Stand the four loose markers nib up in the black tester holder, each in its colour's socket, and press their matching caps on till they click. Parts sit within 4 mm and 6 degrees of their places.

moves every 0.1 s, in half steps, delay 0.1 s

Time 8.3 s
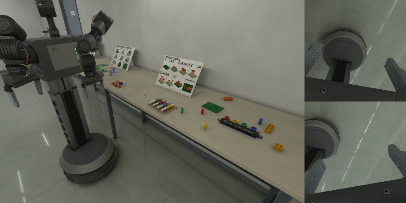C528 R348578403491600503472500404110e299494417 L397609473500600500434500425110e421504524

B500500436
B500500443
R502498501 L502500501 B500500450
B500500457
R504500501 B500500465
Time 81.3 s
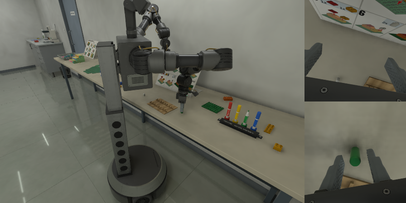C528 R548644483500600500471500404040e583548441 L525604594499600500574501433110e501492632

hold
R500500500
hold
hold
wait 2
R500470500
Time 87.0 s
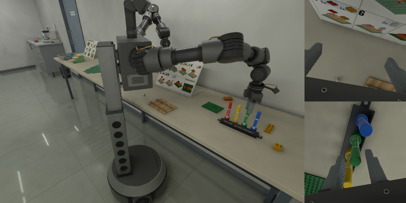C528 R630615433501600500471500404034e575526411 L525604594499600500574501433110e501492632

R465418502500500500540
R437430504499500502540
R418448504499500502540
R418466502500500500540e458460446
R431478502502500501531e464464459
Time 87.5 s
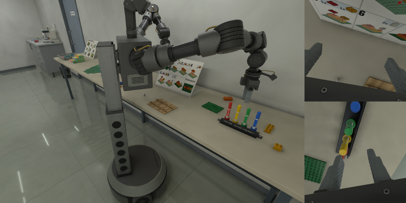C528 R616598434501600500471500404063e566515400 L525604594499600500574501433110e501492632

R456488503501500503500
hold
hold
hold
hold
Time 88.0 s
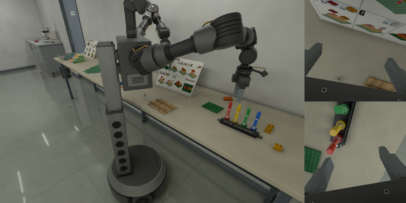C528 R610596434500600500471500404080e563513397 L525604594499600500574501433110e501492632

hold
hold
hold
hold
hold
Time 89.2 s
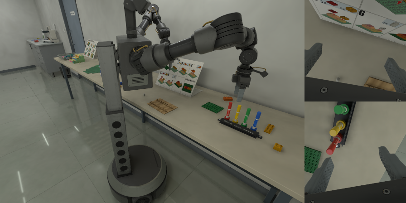C528 R610596434500600500471500404080e563513397 L525604594499600500574501433110e501492632

done
